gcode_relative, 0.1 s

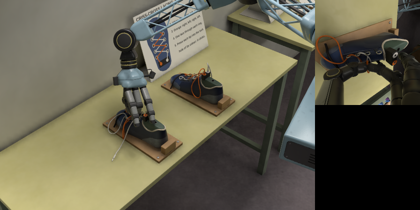R 743 36 97, -29 35 -89, -78 45 43, 0, tips 0 -12 158, 30 95 176, 0 8 161, -30 95 176. Base. Camera 60 969 1087, 41 -66 -63, -86 -52 -2

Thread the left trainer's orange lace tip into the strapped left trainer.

G91 G1 X-1.0 Y-2.8 Z0.9
